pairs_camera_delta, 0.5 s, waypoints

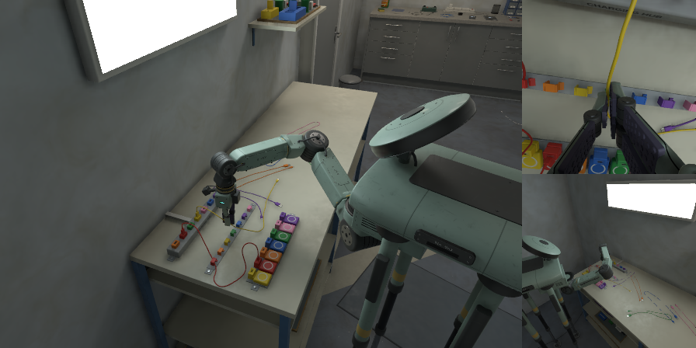R -120 171 1286, 0 82 58, 24 -56 79, 2. Base. Camera 1810, -1 -82 -57

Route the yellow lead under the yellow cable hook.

position x=-26 y=+37 z=+9 rotation rx=+0.0 ry=+8.2 rz=+5.5 grip=-2 | base forward=+0 left=+0 turn_left=+0.0
